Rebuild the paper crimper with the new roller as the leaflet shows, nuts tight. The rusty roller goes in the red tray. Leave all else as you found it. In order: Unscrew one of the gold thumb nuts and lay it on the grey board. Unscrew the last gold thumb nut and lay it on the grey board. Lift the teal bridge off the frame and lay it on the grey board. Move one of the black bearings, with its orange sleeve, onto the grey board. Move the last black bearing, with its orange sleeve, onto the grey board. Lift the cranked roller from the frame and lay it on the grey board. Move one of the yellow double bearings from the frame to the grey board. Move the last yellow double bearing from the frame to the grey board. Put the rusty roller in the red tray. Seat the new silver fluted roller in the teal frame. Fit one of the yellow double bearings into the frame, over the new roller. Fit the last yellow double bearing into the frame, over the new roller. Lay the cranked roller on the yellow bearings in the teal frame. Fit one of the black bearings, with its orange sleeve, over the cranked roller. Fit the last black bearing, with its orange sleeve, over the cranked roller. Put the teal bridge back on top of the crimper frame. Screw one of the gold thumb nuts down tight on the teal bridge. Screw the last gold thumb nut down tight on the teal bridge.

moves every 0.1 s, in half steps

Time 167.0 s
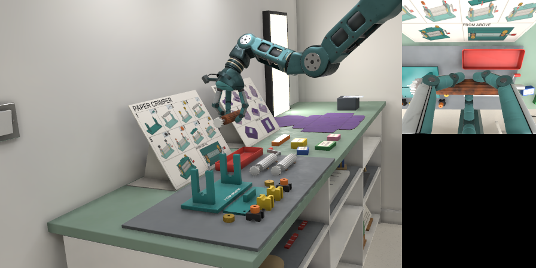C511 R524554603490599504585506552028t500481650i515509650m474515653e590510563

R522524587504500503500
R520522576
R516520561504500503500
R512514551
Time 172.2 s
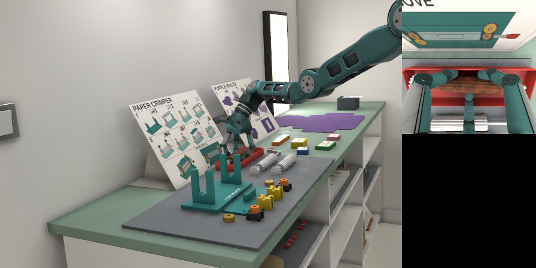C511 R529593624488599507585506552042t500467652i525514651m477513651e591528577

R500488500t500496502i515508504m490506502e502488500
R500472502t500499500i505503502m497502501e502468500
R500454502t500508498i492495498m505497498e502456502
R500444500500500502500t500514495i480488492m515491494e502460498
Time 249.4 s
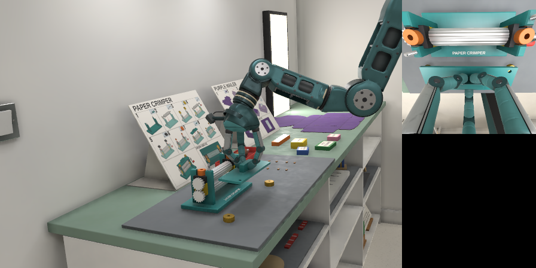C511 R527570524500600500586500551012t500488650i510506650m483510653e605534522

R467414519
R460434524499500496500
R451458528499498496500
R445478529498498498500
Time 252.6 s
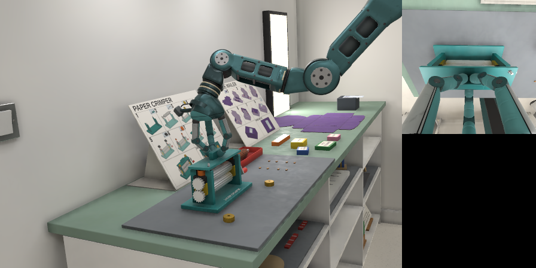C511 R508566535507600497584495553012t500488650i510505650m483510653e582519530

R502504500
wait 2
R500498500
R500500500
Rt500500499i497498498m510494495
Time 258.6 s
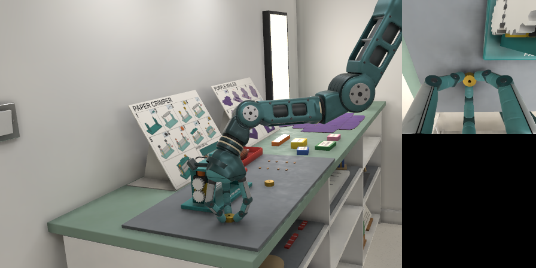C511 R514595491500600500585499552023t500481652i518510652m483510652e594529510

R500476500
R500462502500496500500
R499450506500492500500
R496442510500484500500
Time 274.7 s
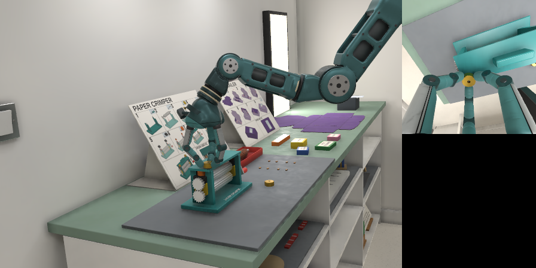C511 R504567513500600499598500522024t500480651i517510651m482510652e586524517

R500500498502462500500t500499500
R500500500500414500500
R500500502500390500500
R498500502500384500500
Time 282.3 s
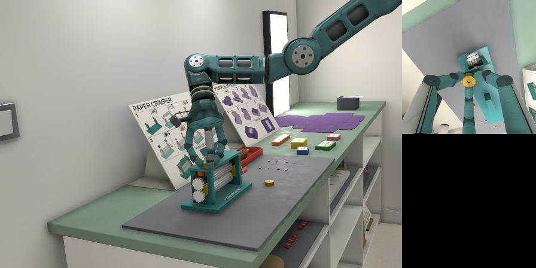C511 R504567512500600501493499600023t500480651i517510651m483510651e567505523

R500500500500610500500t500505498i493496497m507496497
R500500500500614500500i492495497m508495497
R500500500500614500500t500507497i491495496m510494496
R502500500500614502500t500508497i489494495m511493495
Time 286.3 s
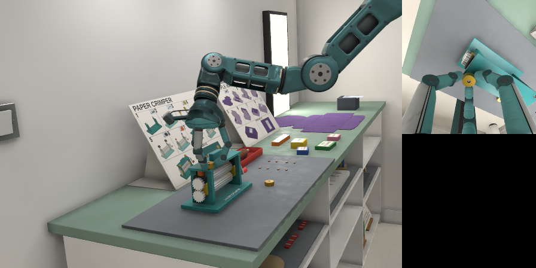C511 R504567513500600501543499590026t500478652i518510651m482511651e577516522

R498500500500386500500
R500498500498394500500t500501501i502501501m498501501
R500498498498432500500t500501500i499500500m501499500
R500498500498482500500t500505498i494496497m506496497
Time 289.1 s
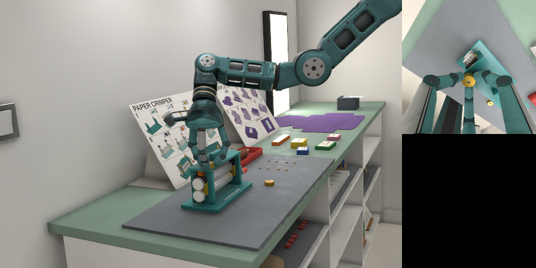C511 R504567513501600501533499594023t500480651i516510651m482510651e573513523

R502498500500614502500t500506498i491495496m511494495
R500498500500614502500t500507497i490494495m512493494
R500498500500614500500
R500498498500606500500t500505498i492496496m509495496
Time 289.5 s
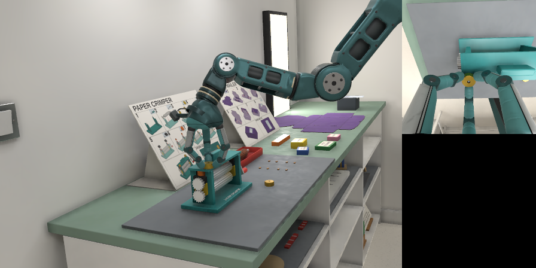C511 R504567513501600500587499550023t500481651i516509651m482510651e584522519

R500498498500570502500t500502500i497499499m503498499
R500498498500522502500t500499500i501500500m499500500
R500500498502460500500
R500500500502414498500t500499500
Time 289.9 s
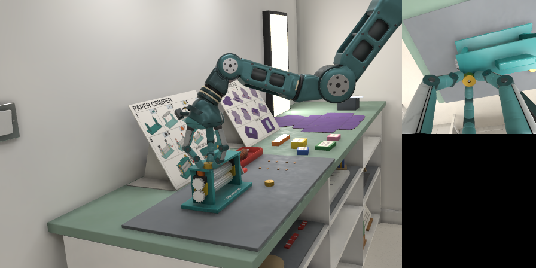C511 R504567512500600500595500532026t500479651i518510652m481511652e585524518

R500500500500390498500
R500500500498384500500
R500500500498384500500
R500500500498384500500
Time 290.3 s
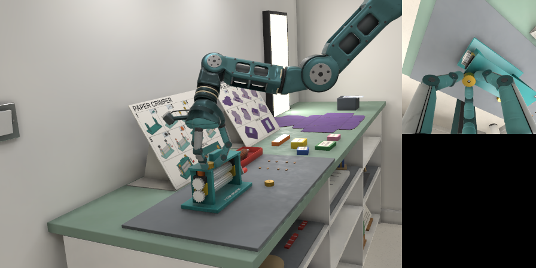C511 R504567513500600501543499590026t500479652i518511651m481511652e577517522

R498500500498384500500t500501499
R500498500498394500500
R500498498498432500500
R500498500500472500500
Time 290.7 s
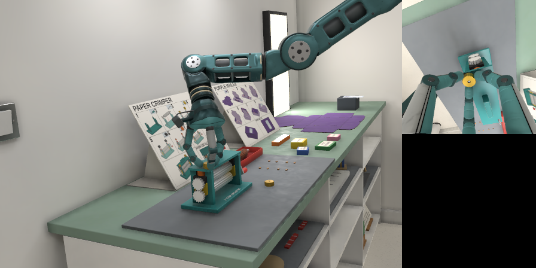C511 R504567512500600500473501596026t500479651i518510651m481511652e565502524

hold
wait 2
R500500500
hold
R500502502
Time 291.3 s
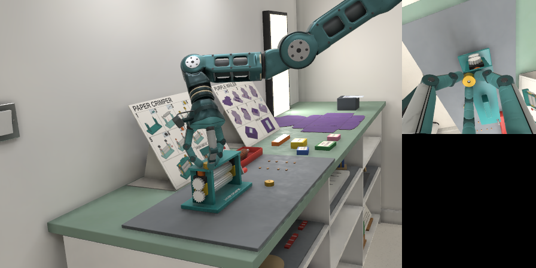C511 R504567512500600500473500596026t500479651i518510651m481511652e565501523

Ri498499499
hold
R500500500t500501500
hold
Rt500497501i502501501m499500500
R500500500500502500500t500506498i491495496m510494496
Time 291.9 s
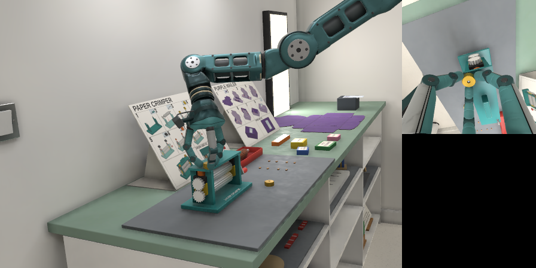C511 R504567512500600500473500596026t500478651i518510651m481511652e565501524

R500500500500526500500t500513494i483490491m518489490
R500500500500568500500t500511496i486492493m515492493
R500500500500600500500t500512495i485491492m516491491
R502500500500612500500t500514493i483490490m519489489
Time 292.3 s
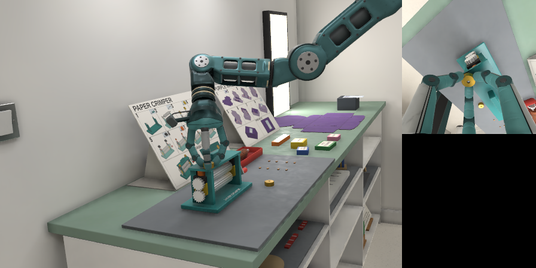C511 R504567513501600500514500599022t500480651i516509651m483510651e572511523

R500500500500614500500t500516492i480488488m521488487
R500500500500614500500t500518491i478487486m523486485
R500500500502614502500t500519490i476486484m525486484
R500498498502614502500
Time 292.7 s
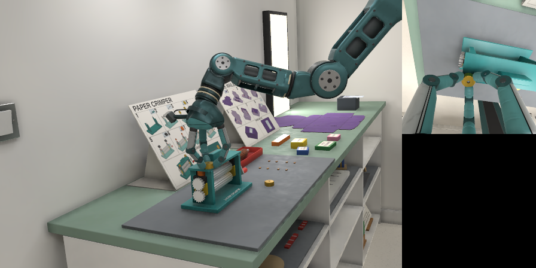C511 R504567513501600500581499558021t500480651i515509650m484509651e583522520

R498498498500590502500t500510495i488493493m513492493
R498498498500548500500t500500501i500500501m500500501
R498498500500490500500t500499500i501500500m499500500
R498500500500434500500
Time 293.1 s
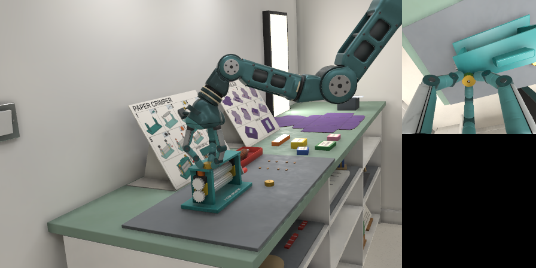C511 R504567513500600500598500522024t500479651i517510651m483510652e586524517

R500502500500398498500
R500502500500384498500
R500500500498382500500i498499499m502499499
R500500500498382500500
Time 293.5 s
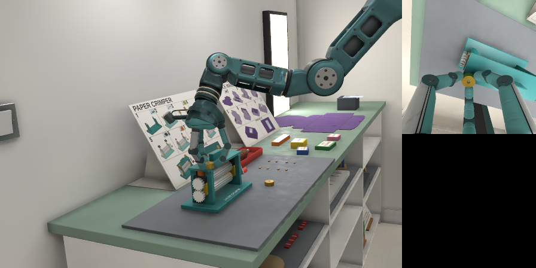C511 R504567513500600501553499585025t500478651i517510651m482511651e579518522

R500498500498384500500i498499499
R500498498498386498500i498499499m503499499
R500498498498408498500t500504499i494497498m507496497
R502498498498452498500t500513494i485491492m517490491
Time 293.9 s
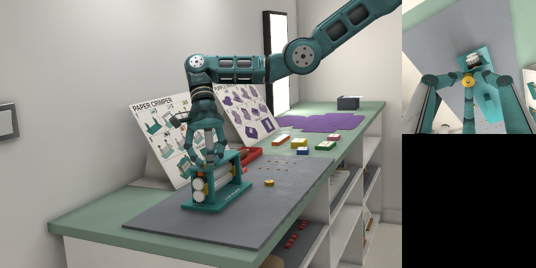C511 R504567513500600501480499598024t500478651i516509650m482510651e566503523

R502498498498506500500t500521489i476486484m526485483
R502498500498562500500
R502498500500598500500t500519490i478487485
R502498498500612500500
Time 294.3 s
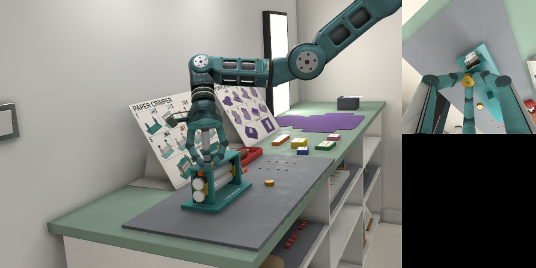C511 R504567513500600500511500599021t500480650i514508650m483510651e572511524

R502498498500614500500
R502498498500614500500
R501498496500614502500
R501498496502614502500
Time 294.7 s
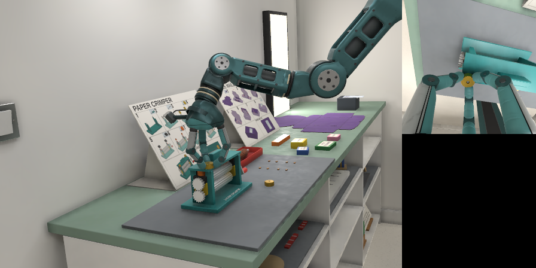C511 R504567513501600500573499568021t500480650i514508650m483510651e583521520

R499496496502594502500t500511495i487493493m514491492
R499496496500554502500t500501500i499499500m502499500
R498498498500500502500t500499500i499500500m501500500
R498498498500440500500t500500499
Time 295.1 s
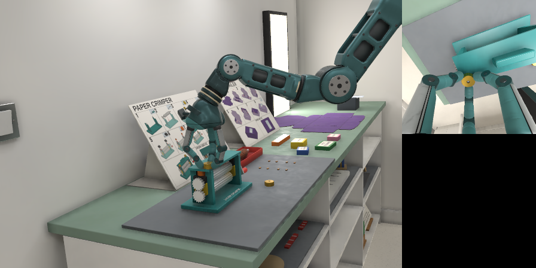C511 R504567513500600499598500522023t500479651i516509651m483510651e586524517

R498500498502402500500t500501499i498499499m501499499
R498500500500386500500
R498500500500384500500
R498500500498384500500t500502500i496498498
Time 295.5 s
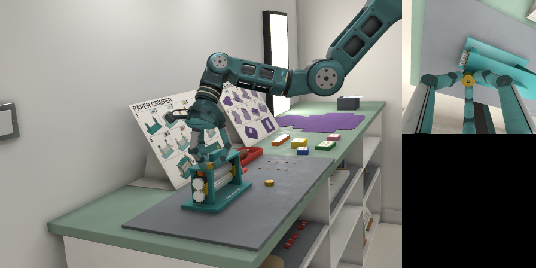C511 R504567513501600501562499578025t500478651i517510651m482510651e579518522

R498500500498386500500t500503500
R498500500498388500500i495497497m502499499
R498500498498406500500t500503499i495497498m506497498
R500500498500446500500t500511495i485491492m516491492
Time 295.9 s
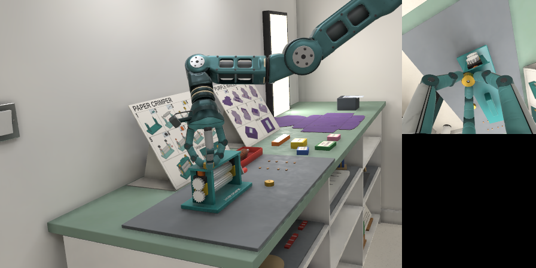C511 R504567513500600500481500598024t500478651i516509650m483510651e566503524

R500500498500500500500t500519490i476486485m525485484
R500500498500558500500t500520490i475486484m525485483
R500500498500596500500t500519490m524486484
R500498498500614500500
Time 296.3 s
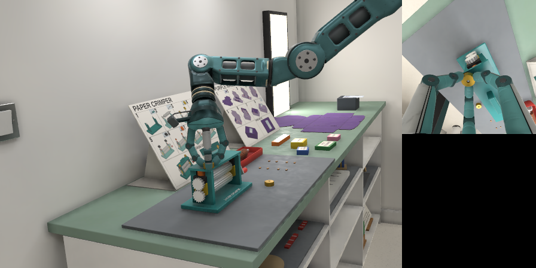C511 R504567513501600500509500600021t500479651i515509650m485509650e571510524

R498500498500616500500
R498500498502616502500
R498498498502614502500
R498498498502614502500
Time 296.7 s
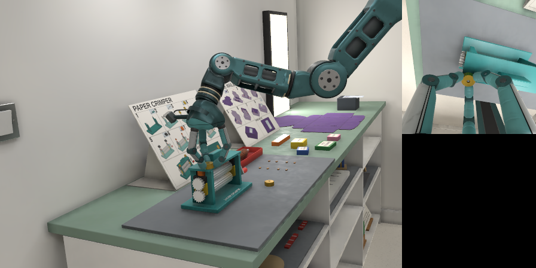C511 R505567513501600500572499570021t500480650i515509650m485509650e583521520

R496498499500598502500t500512495i485491492m515491492
R496498499502560502500t500502499i497498499m503498499
R496498499502506502500t500499500i499500500m499500500
R498500500502446500500i499500500
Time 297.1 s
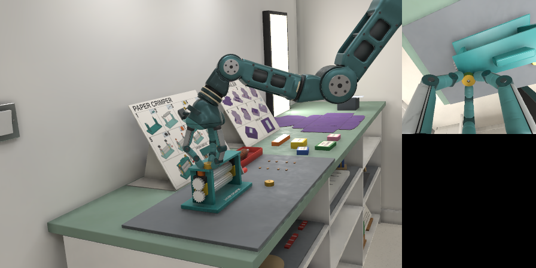C511 R505567512500600500597500524024t500478651i517510651m484510651e586524517

R498500502500404500500m501499499
R496500501500386500500i498499499
R496500501498384500500t500502500
R498500500498384500500
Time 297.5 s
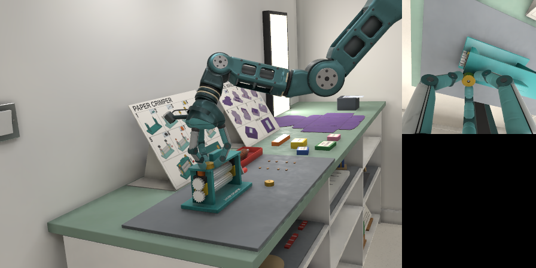C511 R504567513501600501556499583025t500478651i517510651m483510651e579518522

R498500500498384500500i497498498m503498499
R498500500498386500500t500502499
R498500500498400500500i496498498
R500500498500440500500m504498499
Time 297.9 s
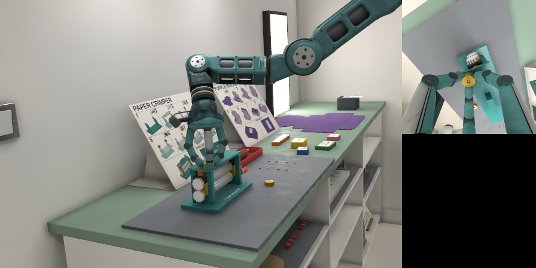C511 R504567513500600500482500598024t500479651i517510651m483510651e566504524

R500498498500478500500i496498498
Rm505497498
R500500500i495497498
Rt500502499
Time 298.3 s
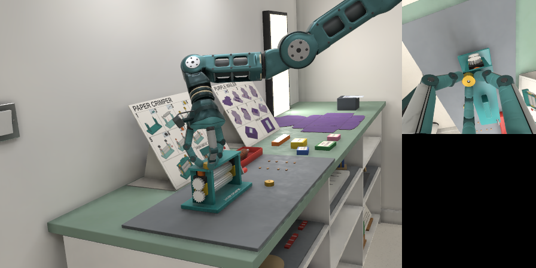C511 R504567513500600500473500596024t500479651i517510651m483510651e565501524

Rm506497497
Rt500504499i492496497m509495496
R500500500500502500500t500515493i480488488m522488487
Rt500525486i468482476m533481475
R500500498500504500500t500526484i467481474m534481473
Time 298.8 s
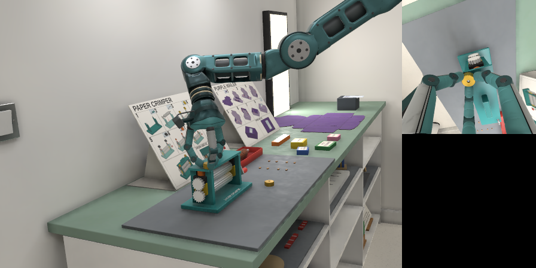C511 R504567513500600500474500596021t500480650i516509650m485509651e565502524

R500498498500504500500t500526485m532481474
R498498498
hold
hold
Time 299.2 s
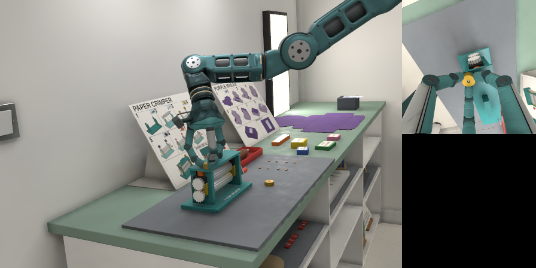C511 R504567513500600500475500597020t500480650i516509650m485509650e565502524

R498498498500526500500
R498498498500552500500
R498498498500566500500
R498498498500566502500
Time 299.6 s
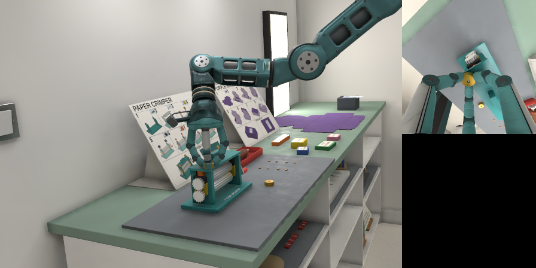C511 R504567513501600500509500600020t500480650i516509650m485509650e570509524

R498498498500566502500
R498498498500566500500
R498498498500566500500
R498498500500564502500
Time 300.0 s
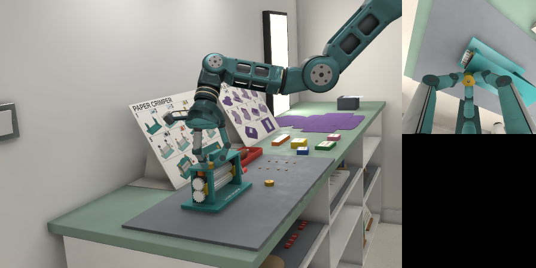C511 R504567513501600500548500588020t500480650i516509650m485509650e578517522

R498498500502564502500
R498498500502566500500
R496498499500566500500
R496498499500564502500
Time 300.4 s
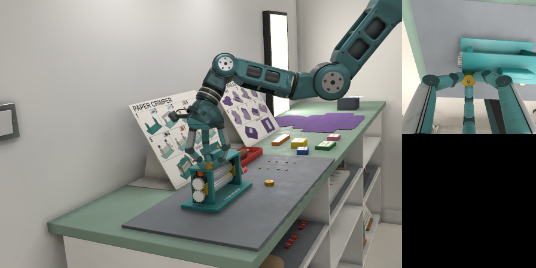C511 R505567513501600499585500552020t500481650i516509650m485509650e583522520

R498498500502564502500
R496498499502560500500
R496498499500540500500
hold
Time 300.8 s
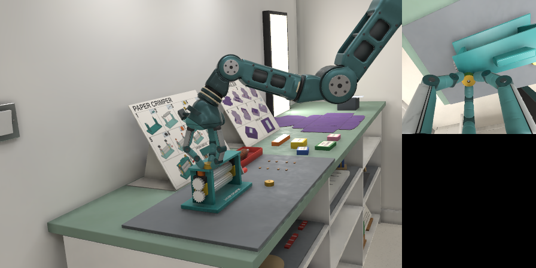C511 R505567512500600499598500521020t500481650i516509650m485509650e586524517

hold
hold
R498500500500500500500
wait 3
Rt500516492i479487486m521488487
R498498502502498500500t500503499i496497499m504498499
R498498502502496500500t500499500i501500500m499500500
